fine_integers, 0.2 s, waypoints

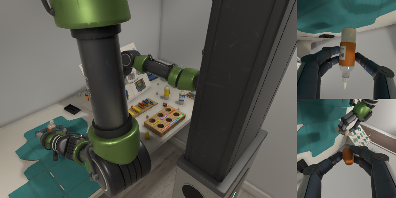R 470 10 1026, 25 87 -42, -34 49 80, 12, tips 0 -14 143, 12 14 146, -12 15 146. L 510 191 924, 89 -29 -36, 39 89 23, 25, tips 0 23 145, 12 -20 146, -12 -18 146. Base. Camera -223 405 1545, 55 -61 -57, -73 -69 3
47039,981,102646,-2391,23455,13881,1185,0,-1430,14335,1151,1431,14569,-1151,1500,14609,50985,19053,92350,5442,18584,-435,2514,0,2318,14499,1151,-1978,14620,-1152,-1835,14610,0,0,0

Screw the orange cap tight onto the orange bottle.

47538,4326,102698,-9479,22934,11708,0,0,210,13594,1152,77,14041,-1151,-171,13922,50982,19055,92370,5443,18578,-436,1028,0,861,14064,1152,-712,14240,-1151,-668,14235,7,18,2
